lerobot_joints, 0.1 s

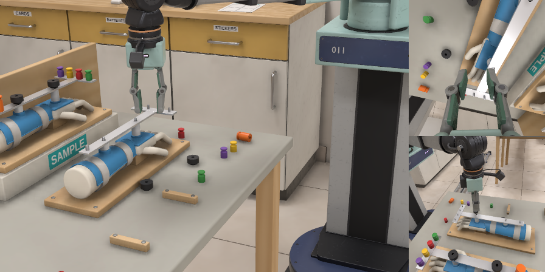R joints 28 93 115 121 -1 -94 129, 659 -329 118, -2 -1 -100, 38 -92 0, 32. Torso joints 615. Camera 1678 291 516, -84 -41 -37, -43 90 -2
{"j1.pos": 28.0, "j2.pos": 92.8, "j3.pos": 115.4, "j4.pos": 120.5, "j5.pos": -1.1, "j6.pos": -93.6, "j7.pos": 129.5, "grip.pos": 34, "t1.pos": 615.2}

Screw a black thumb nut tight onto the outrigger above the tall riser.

{"j1.pos": 26.8, "j2.pos": 92.1, "j3.pos": 104.3, "j4.pos": 109.4, "j5.pos": -0.9, "j6.pos": -92.0, "j7.pos": 103.3, "grip.pos": 40, "t1.pos": 615.2}
